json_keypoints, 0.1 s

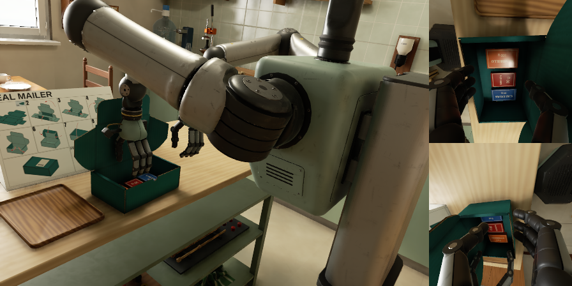R 521 -85 963, 17 18 -97, -99 1 -17, 44, tips 0 -31 145, 23 31 147, 0 31 147, -23 31 147. L 566 88 935, 1 1 -100, 100 -1 1, 91, tips 0 55 145, 23 -54 147, 0 -54 146, -23 -54 147. Base. Camera -193 650 1380, 58 -74 -35, -75 -65 12
{"right": {"points": [501.5, -106.5, 1079.1, 553.0, -85.8, 968.0, 490.0, -85.0, 957.4], "thumb": [0.0, -30.8, 144.8], "index": [23.0, 31.3, 146.7], "middle": [0.0, 30.8, 146.8], "ring": [-23.0, 31.1, 146.5]}, "left": {"points": [565.9, 86.8, 1055.1, 621.9, 87.0, 935.4, 511.1, 88.4, 934.8], "thumb": [0.0, 55.0, 145.2], "index": [23.0, -54.2, 146.6], "middle": [0.0, -53.5, 146.4], "ring": [-23.0, -54.2, 146.6]}, "base": [0.0, 0.0, 0.000]}

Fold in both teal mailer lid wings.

{"right": {"points": [525.4, -57.7, 1063.2, 567.7, -45.5, 947.8, 509.5, -44.7, 941.4], "thumb": [0.0, -27.8, 144.8], "index": [23.0, 29.3, 146.7], "middle": [0.0, 28.8, 146.8], "ring": [-23.0, 30.1, 146.5]}, "left": {"points": [559.0, 132.3, 1068.0, 611.3, 132.7, 948.0, 506.9, 134.0, 947.9], "thumb": [0.0, 52.0, 145.2], "index": [23.0, -49.2, 146.6], "middle": [0.0, -48.5, 146.4], "ring": [-23.0, -49.2, 146.5]}}
